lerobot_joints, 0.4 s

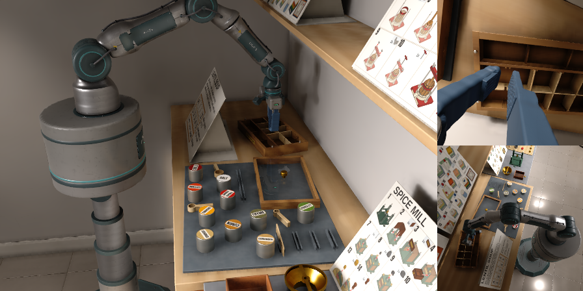R joints -12 63 75 4 39 8, 683 155 97, 3 5 -100, -3 100 5, 17. Torso joints 410. Base. Camera 328 -1530 847, 7 90 -43, 99 -9 -4
{"j1.pos": -12.4, "j2.pos": 63.5, "j3.pos": 75.2, "j4.pos": 3.7, "j5.pos": 39.1, "j6.pos": 8.2, "grip.pos": 19, "t1.pos": 410.5, "forward.pos": 0.0, "left.pos": 0.0, "turn_left.pos": 0.0}

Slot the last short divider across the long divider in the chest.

{"j1.pos": -1.9, "j2.pos": 60.0, "j3.pos": 84.2, "j4.pos": 2.7, "j5.pos": 34.1, "j6.pos": 17.6, "grip.pos": 19, "t1.pos": 410.4, "forward.pos": 0.0, "left.pos": 0.1, "turn_left.pos": 0.0}
